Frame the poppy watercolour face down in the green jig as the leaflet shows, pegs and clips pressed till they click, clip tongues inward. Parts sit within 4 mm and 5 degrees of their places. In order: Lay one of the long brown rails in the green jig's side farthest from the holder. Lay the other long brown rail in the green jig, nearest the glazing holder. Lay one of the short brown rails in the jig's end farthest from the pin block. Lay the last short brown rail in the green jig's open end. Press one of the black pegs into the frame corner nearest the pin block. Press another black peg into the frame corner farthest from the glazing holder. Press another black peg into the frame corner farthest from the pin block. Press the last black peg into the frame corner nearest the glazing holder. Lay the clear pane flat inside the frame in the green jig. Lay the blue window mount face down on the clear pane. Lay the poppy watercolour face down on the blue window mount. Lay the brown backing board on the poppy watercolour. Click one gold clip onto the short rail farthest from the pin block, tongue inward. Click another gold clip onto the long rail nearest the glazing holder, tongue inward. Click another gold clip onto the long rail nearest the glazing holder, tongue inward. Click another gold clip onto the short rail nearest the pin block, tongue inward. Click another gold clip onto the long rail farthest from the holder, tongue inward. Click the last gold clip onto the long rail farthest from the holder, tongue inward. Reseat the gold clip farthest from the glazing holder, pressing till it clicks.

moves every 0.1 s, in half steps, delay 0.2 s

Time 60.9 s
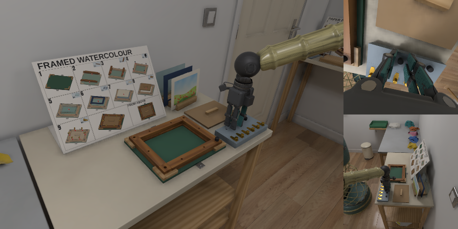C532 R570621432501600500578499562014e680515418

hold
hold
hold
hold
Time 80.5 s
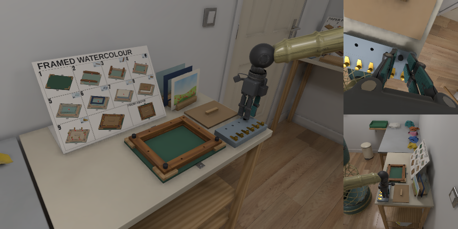C532 R585617445501600500578499562028e694518413

R498508498
hold
hold
R500498500500500500472
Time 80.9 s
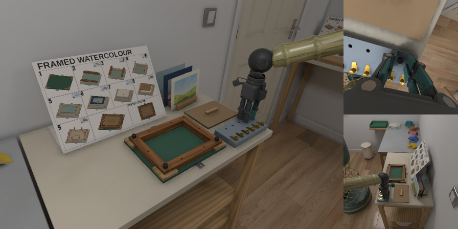C532 R585621445501600500578499562028e693519413

hold
hold
hold
hold
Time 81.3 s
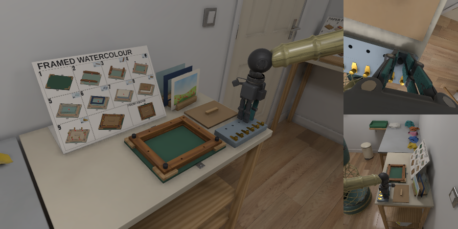C532 R585621445501600500578499562010e692519413

hold
hold
R502464498
R496430498
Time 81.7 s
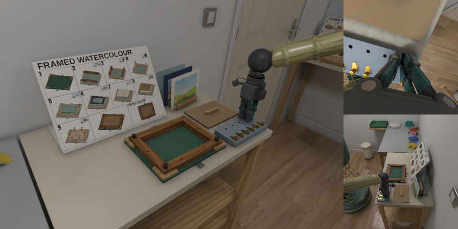C532 R585621445501600500578499562009e692519413

R467432495
R433456495
R411482495
R403496494
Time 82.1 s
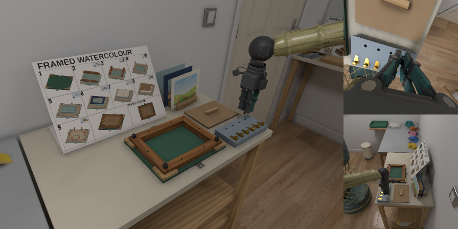C532 R581609445501600500578499562009e693515413

R401500492
R399498494
R399500494
R397500492e407500515
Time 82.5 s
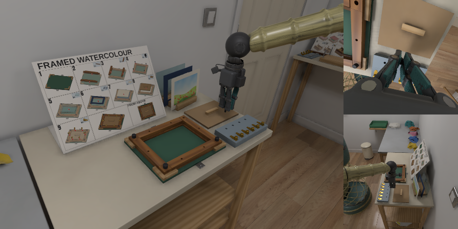C532 R560608443502600500578499562009e673509418

R399502492
R405502493
R415502492
R425504493
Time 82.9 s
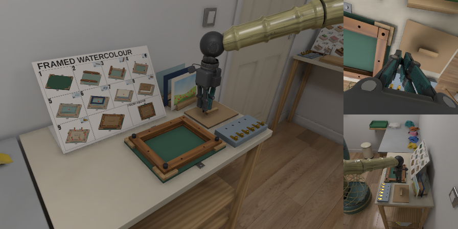C532 R538608442502600500578499562009e651509422

R441508496
R458512498500502502500
R480516498
R494516499
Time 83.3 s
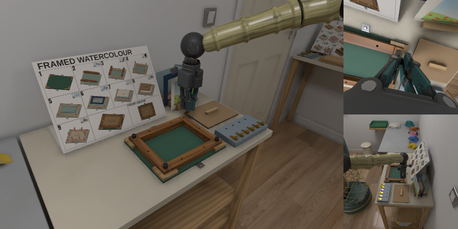C532 R523610440501600500578499562009e635509422

R500512500
R500508500
hold
hold
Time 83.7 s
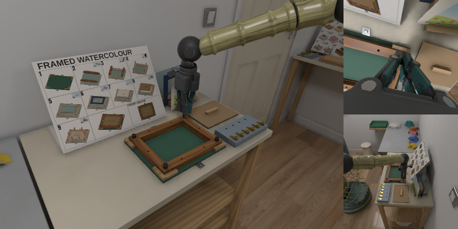C532 R521613440501600500579499562009e632511422

R502498500
hold
hold
hold
hold
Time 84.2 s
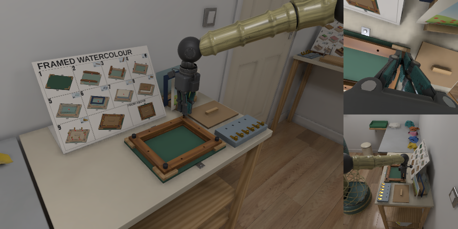C532 R521613440501600500579499562009e632511422

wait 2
R500500498
R498502496
R498508496
R498510498
R498512498
R498514498
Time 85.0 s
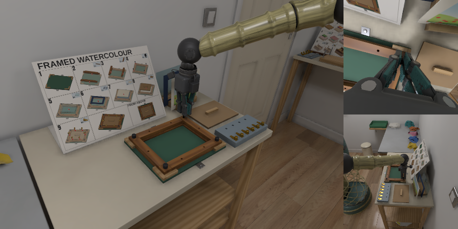C532 R521615440501600500579499562009e631512422

R500520498
R500526498
R500530498
R500530498
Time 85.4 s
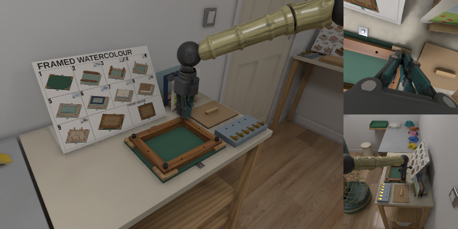C532 R521618440501600500579499562009e630513422

R500526500
hold
hold
R500510498
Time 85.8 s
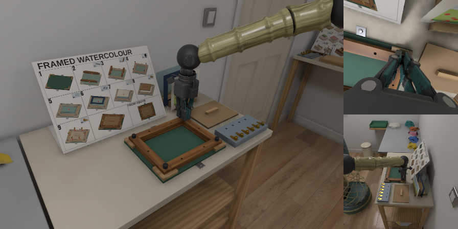C532 R521619440501600501579499562009e630514423

R500500498500498500519
R500498498
R500498498500500500500
R500498500
R500496502
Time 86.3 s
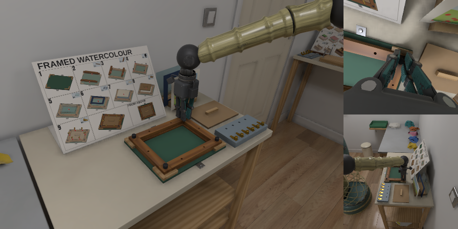C532 R521619440501600501578499562024e630514423

R500480500
R500456500500502500500
R499428510500512500500
R500408522500526500500
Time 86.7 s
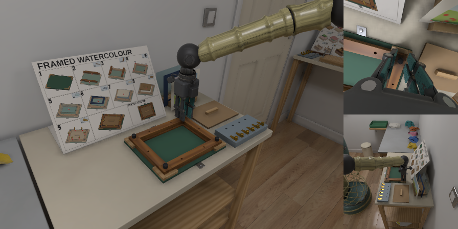C532 R521618440501600500578499562028e630513422

R500400536500538500500
R497402549500548500500
R492410557500554500500
R488416565500558500500
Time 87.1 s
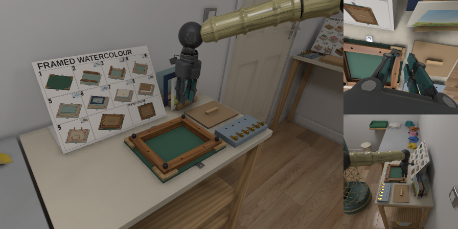C532 R521599445500600501588499547028e633505421

R488428578500562498500
R483442588500566500500
R478462597500568500500
R474480599502568500500
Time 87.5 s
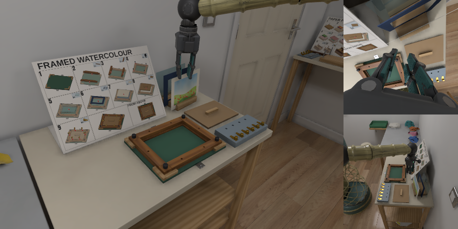C532 R518579462501600500600499498028e626498418

R468500602502564500500
R468518598502558500500
R474532579504546498500
R480536558504532500500
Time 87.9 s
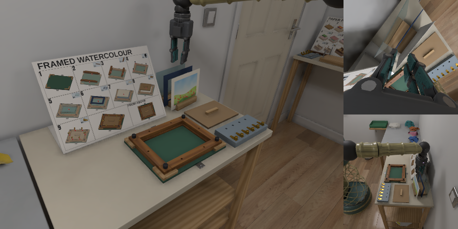C532 R513575481500600499589499455028e613502417

R487530529504518500500
R495524509
R498518500
R500512500
